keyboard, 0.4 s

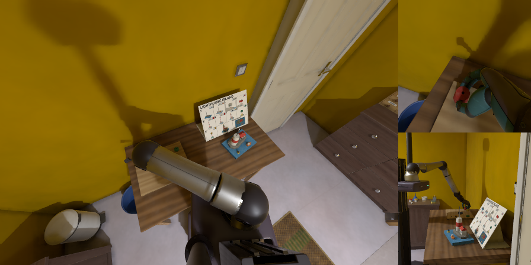R -426 909 381, -37 91 -16, -39 0 92, 31, tips 15 23 124, 24 69 125, 6 70 125, -10 40 64, -21 39 58. Base. Camera 1750, 0 83 56, 100 0 0

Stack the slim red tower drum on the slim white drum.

> d7 r25 w3 x16 thumb 0 2 0 index 0 -2 0 middle 1 -3 -1 ring 0 0 -3 little 0 1 -1
